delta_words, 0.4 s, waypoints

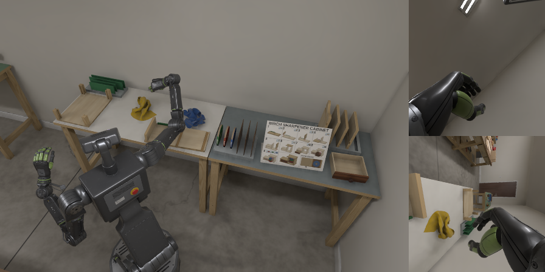R -316 1161 1585, -19 71 68, -96 0 -27, 32, tips 15 24 124, 24 70 125, 6 70 125, -10 40 66, -22 39 60. L -822 1153 1004, 7 -25 97, 0 97 25, 28, tips 15 -25 124, 22 -69 125, 4 -69 125, -13 -69 122, -28 -71 110. Base. Camera 1528, 1 71 70, 100 -1 0

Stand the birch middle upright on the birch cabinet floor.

R right 0 close 1t500500500i500499500m500500500r500500500l500500499 L right 0 tipaway 0 close 1t500501500i500500500m500500500l500500500 B482434468
